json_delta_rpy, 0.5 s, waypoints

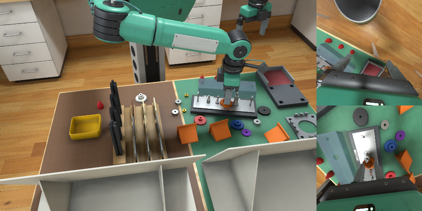R 625 -3 53, 0 0 -100, 82 -58 0, 28. L 451 218 153, 0 0 -100, 0 100 0, 110. Camera 1158 -494 673, -67 29 -68, 43 90 -5

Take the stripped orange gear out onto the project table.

{"right": {"position": {"x": 0.5, "y": -0.1, "z": -1.4}, "rotation": {"roll": 0.1, "pitch": 0.0, "yaw": 0.0}, "grip": 0.02}, "left": {"position": {"x": -0.2, "y": -0.2, "z": 0.1}, "rotation": {"roll": 0.1, "pitch": -0.1, "yaw": 0.0}}}
